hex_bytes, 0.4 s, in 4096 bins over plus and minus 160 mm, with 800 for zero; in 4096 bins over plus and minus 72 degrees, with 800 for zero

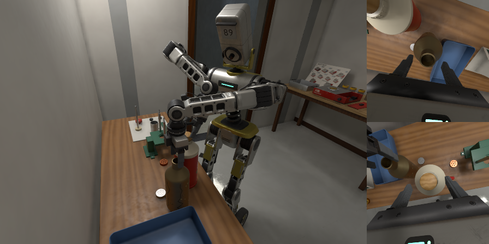R 28 436 717, -40 90 -14, -34 0 94, 84. L -23 473 565, -1 100 1, 37 1 -93, 72. Base. Camera 753, 0 48 88, 100 -1 0

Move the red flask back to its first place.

7A580B9DD8008008003D78197FB930800800800AE1800800800
